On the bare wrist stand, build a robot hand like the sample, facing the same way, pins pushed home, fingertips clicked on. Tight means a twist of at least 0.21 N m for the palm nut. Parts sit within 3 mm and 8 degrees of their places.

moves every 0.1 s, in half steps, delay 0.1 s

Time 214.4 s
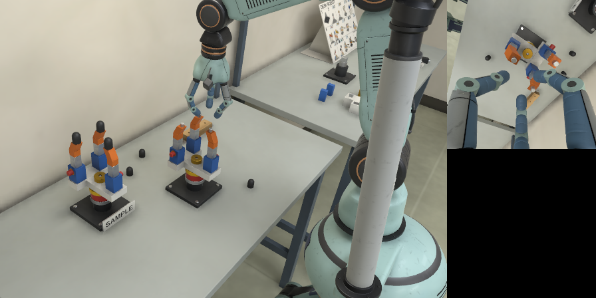C534 R505637490500600500417500556043t500471647i525514647m474515647e576539455

R613554522500492500500
R608560521499492498500
R590576517499492498500
R568596514502494499500
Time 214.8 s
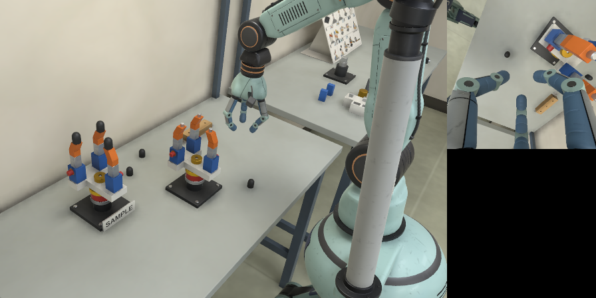C534 R527647494499600500414499552043t500471647i525514647m474515647e585536451

R539608509502494499500
R516610505
R504598503
R502588499
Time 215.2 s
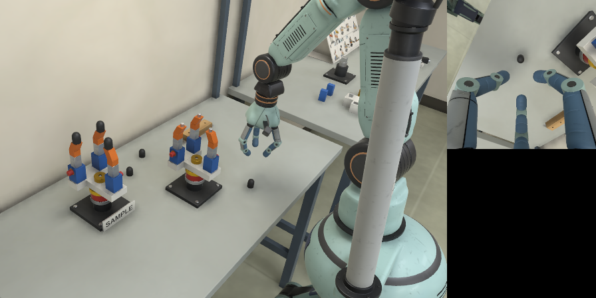C534 R539671497500600499412500547043t500471647i525514647m474515647e577539460

R501572497
R500560500
R498544501
R500530500
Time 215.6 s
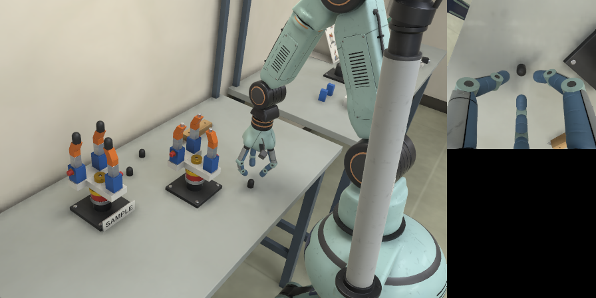C534 R540686497500600500412500547043t500471647i525514647m474515647e566546471

R500514500
R500504500
hold
hold
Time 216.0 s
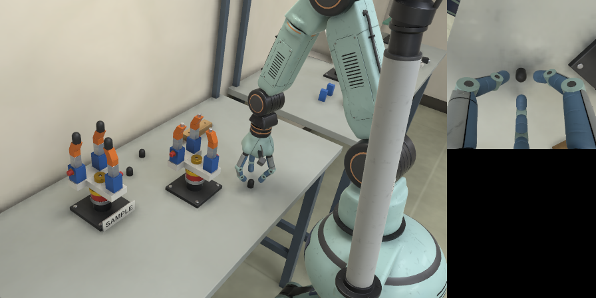C534 R540692497500600500412500547043t500471647i525514647m474515647e563548473

R500516500t500505500i495497500m504497500
R502532499500498500500
R500536500t500505500m504498500
R500528500t500502499i497498499m503499499
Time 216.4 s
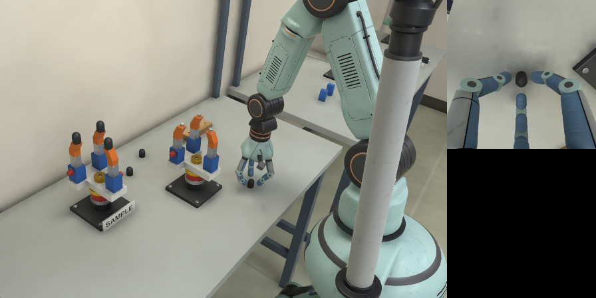C534 R540695497500600500412500547036t500475647i522513647m476513647e560550476

R500514500t500508497i490495496m509495496
Rt500501500i499500500m502499500
Rt500499501i501501501
R500500500
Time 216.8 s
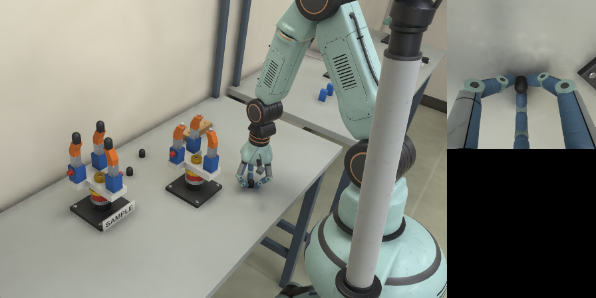C534 R540699497500600500412500547022t500480645i515509645m483510644e558553478

Rt500504501i497498501m502499501
Rt500505500m503498500
Rt500505500m504498500
Rt500506500i495497500m504497500
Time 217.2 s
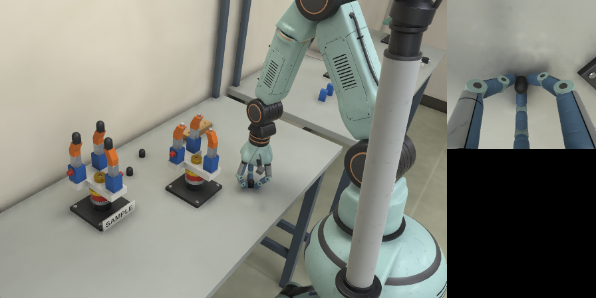C534 R540699497500600500412500547022t500482647i516509647m483510646e558553478

Ri495497500m504498500
Rt500500499i499499499m504498500
Rt500504498i494496497m505497498
Rt500511494i486491491m513492492
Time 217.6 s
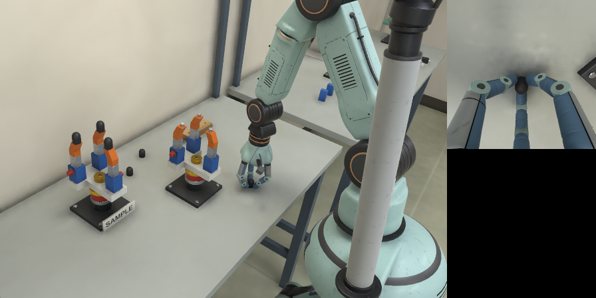C534 R540699497500600500412500547018t500483647i514508648m485509647e558553478

Rt500518491i479488486m519489487
Rt500518490i478487485m520488486
Rt500518491i479488486m519489488
hold
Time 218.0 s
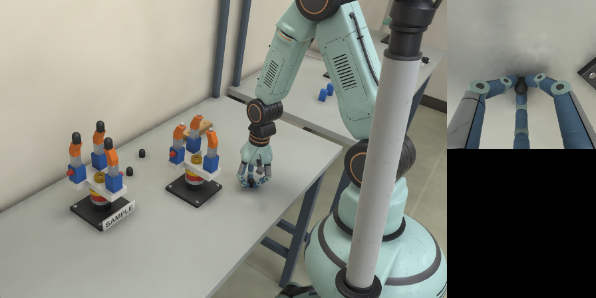C534 R540699497500600500412500547014t500485646i512507646m487508646e558553478

hold
R500482500
R500460500
R502436499
R502418499
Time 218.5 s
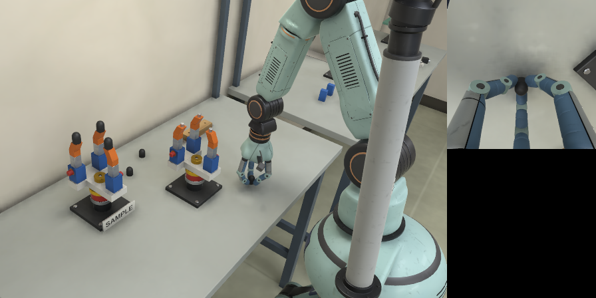C534 R540696497500600500412500547014t500485646i512508646m487508646e561550475

R500400500
R499386498499496498500
R497380499499486498500
R490378498499476498500
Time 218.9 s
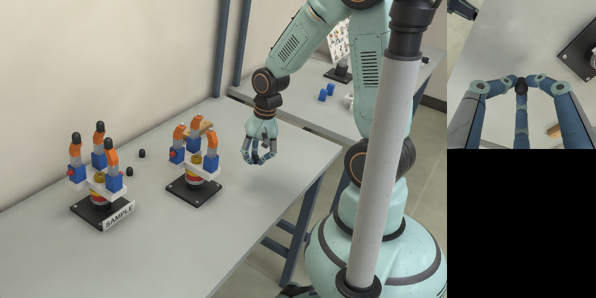C534 R540674497499600500411499546014t500485646i512508646m487508646e576540461

R468386494499470498500
R440398488499466498500
R414422482497466499500
R394442478498466501500i480487487m518488488
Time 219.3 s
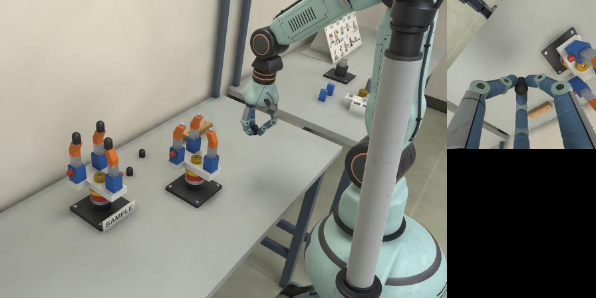C534 R533649495500600501403500526014t500485646i512508646m487508646e587536449

R385456478500466500500
R384460477500466500500
R389462477498468501500
R396466477498470501500
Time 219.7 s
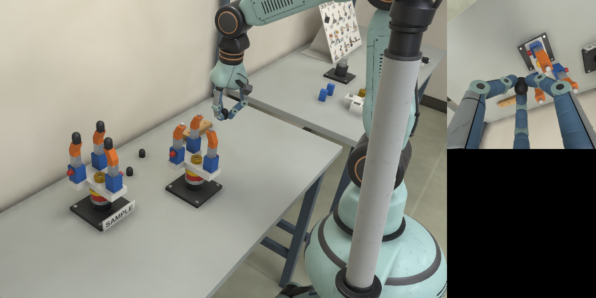C534 R513639491500600501400500504014t500485646i512507646m487508646e579538454

R407478481498476501500
R422492484499484503500
R450516490
R475536495
